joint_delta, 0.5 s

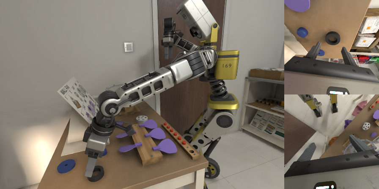R joints 119 5 -75 98 -58 102 -80, 275 48 343, 0 0 -100, 0 100 0, 110. L joints 89 84 -113 45 116 -52 -21, 360 750 51, 34 16 -93, -43 91 0, 68. Torso joints 378. Base. Camera 54 1016 371, 39 -88 -28, -92 -39 -6

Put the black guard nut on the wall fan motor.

R499500499502499499501500 L474473426478601560462500 T501 B500500500
